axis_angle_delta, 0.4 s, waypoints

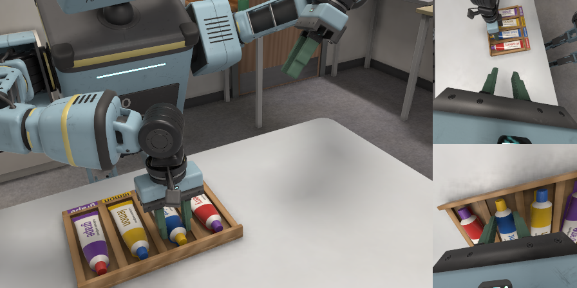R 555 -51 30, 0 0 -100, 0 -100 0, 36. L 521 218 276, 0 -58 -81, -92 32 -22, 31. Base. Camera 1117 -204 553, -78 35 -51, 43 90 -5

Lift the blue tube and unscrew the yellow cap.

right position: 0.1 1.2 4.0; rotation: 0.00 -0.79 0.62 4.7; gripper: 3.0
left position: 0.0 0.0 0.0; rotation: -0.01 -0.58 -0.82 38.7
base: 0.0 0.0 0.0
